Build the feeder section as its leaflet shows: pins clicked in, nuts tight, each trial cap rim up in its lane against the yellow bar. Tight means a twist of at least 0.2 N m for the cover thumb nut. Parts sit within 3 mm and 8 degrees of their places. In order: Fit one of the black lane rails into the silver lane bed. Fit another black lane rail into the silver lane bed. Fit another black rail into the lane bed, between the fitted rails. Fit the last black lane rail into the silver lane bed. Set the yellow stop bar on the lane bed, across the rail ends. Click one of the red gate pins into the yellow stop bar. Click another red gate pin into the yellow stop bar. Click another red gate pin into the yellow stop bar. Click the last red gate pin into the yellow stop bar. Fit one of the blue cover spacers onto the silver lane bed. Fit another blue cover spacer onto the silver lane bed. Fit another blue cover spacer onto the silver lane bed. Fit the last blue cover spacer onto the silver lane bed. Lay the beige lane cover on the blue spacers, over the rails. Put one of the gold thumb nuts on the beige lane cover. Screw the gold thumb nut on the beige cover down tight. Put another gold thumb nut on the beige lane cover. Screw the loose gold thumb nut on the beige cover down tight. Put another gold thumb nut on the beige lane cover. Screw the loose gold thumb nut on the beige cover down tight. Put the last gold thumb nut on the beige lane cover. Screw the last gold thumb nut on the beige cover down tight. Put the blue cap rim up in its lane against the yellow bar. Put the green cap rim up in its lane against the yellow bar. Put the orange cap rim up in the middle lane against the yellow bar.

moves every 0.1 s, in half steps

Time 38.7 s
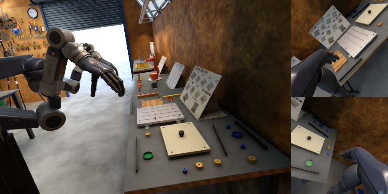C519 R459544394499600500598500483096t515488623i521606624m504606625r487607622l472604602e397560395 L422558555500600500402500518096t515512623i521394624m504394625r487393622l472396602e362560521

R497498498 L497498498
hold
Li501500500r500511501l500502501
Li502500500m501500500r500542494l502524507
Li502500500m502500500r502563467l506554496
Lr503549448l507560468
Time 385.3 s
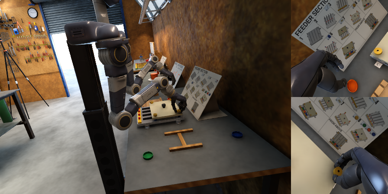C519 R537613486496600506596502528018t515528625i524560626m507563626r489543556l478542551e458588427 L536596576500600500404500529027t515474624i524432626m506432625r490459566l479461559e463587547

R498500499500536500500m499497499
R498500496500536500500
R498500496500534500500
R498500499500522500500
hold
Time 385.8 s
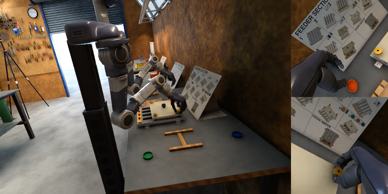C519 R537613486499600506600502498018t516529625i524560626m506563625r490543557l478542551e460588429 L536597576500600500404500529027t515474624i524432626m506432625r490459566l479461559e463587547

hold
Rt500507499i499497499m500498499
Rt500502500i500499500m500499500
Rt500499500i500501500m500501500
Rt500498500i500502500m500502500
Rt500497500i500503500m500504500
Rt500496500i500504500m500505500
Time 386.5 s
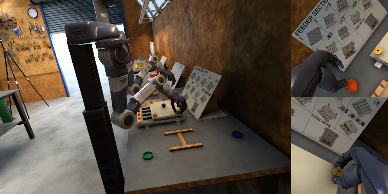C519 R537613486498600506600502498024t515526625i525563626m506566626r490543557l478542551e460588429 L536596576500600500404500529027t515474624i524432626m506432625r490459566l479461559e463587547

Rt500493500i500512500m500507500r500500502l500499501
Rt500496499i499510499r501497504l501498505
Ri499506499r500499504l500499504
Rm501501500l500499502
R497498498497500501500r500500502l500500502
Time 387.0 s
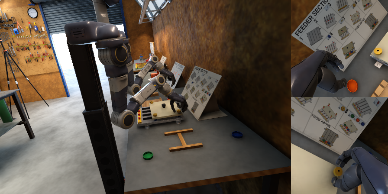C519 R537613486498600506600502498036t515521624i524573625m506572626r490542561l478540556e460588429 L536596576500600500404500529027t515474624i524432626m506432625r490459566l479461559e463587547

R485498498494500499500r500500502
R473496498490500497500r500500502
R478498482492496498500r500500502l500500502
R489500468496492500500
R484500465499490502500i499497500r500500502
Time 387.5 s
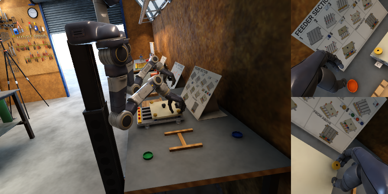C519 R533613482500600500600500502040t515521624i525578626m507573626r490541565l478540559e458588426 L536597576500600500404500529027t515474624i524432626m506432625r490459566l479461559e463587547

R473500470500490500500i499493499r500499501
R466502482500488500500i499490499r500499501l501499501
R462500501502488501500i499488499
R468500523502488501500i500490499
R479500539500488500500i501494499
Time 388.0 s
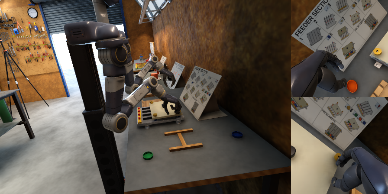C519 R526613482500600501599500512034t515521624i523568625m507572626r490540566l479539560e453586419 L536596576500600500404500529027t515474624i524432626m506432625r490459566l479461559e463587547

R492500542499488502500i501502500
R498500543502488501500i500504501
R511502537502488501500m501506501
R525504521500488500500i500502500m501508502
R533504503500488500500m501508502
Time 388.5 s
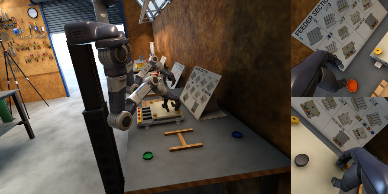C519 R529613491500600500597500522035t515521624i524571625m507570625r490540566l479539560e457588425 L536597576500600500404500529027t515474624i524432626m506432625r490459566l479461559e463587547

R533502487500488500500m501508502
R526500471500490500500m500505501
R517500459500490500500
R510500455502490501500m499500500
R508500456500490500500m499497499
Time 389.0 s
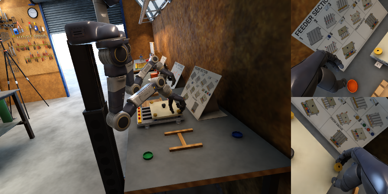C519 R534613483499600501594500533041t515521624i525577626m507577626r490540566l479539560e455587424 L536596576500600500404500529027t515474624i524432626m506432625r490459566l479461559e463587547

R499500458498490499500m499496500
R485502463500490500500i498494499m500496499
R471502474500490500500i498491499
R463500488500490500500i499489499e483494469
R462500513502488501500i500490499e494496478
